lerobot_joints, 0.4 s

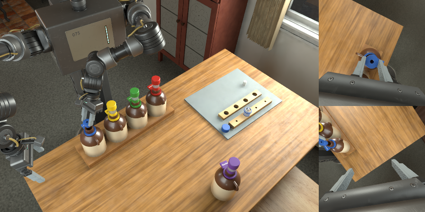R joints 127 39 -133 73 -69 42 -131, 601 -395 389, 6 25 -97, 97 -26 0, 110. L joints 106 -12 -104 104 -54 -6 -43, 399 -172 252, 14 -38 -91, -94 -35 0, 34. Torso joints 760. Base. Camera 1208 -290 1234, -55 34 -76, 52 85 0
{"right_j1.pos": 127.3, "right_j2.pos": 38.8, "right_j3.pos": -132.8, "right_j4.pos": 73.4, "right_j5.pos": -69.1, "right_j6.pos": 42.4, "right_j7.pos": -131.2, "right_grip.pos": 100, "left_j1.pos": 106.2, "left_j2.pos": -12.5, "left_j3.pos": -103.6, "left_j4.pos": 103.8, "left_j5.pos": -53.6, "left_j6.pos": -6.3, "left_j7.pos": -42.6, "left_grip.pos": 31, "t1.pos": 759.6, "forward.pos": 0.0, "left.pos": 0.0, "turn_left.pos": 0.0}

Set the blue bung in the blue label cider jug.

{"right_j1.pos": 127.3, "right_j2.pos": 38.8, "right_j3.pos": -132.8, "right_j4.pos": 73.4, "right_j5.pos": -69.1, "right_j6.pos": 42.5, "right_j7.pos": -131.3, "right_grip.pos": 100, "left_j1.pos": 105.7, "left_j2.pos": -12.5, "left_j3.pos": -104.0, "left_j4.pos": 103.9, "left_j5.pos": -53.4, "left_j6.pos": -7.0, "left_j7.pos": -42.6, "left_grip.pos": 27, "t1.pos": 759.6, "forward.pos": -0.1, "left.pos": 0.0, "turn_left.pos": 0.0}
